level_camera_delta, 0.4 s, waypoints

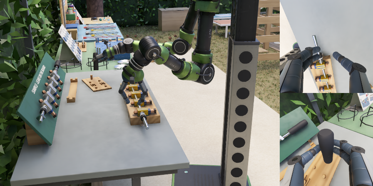R -299 561 2150, -82 48 32, 47 23 85, 27, tips 0 -21 144, 12 23 146, -12 23 146. L -40 529 1338, 0 100 0, -99 0 12, 32, tips 0 25 145, 12 -24 147, -12 -24 147. Base. Camera 1514, -1 35 94, 100 3 0

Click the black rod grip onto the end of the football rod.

R579534565420523469485t500517493i500483494m500482494 L500500501500500500499t500500500i500500500m500500500 B500500500
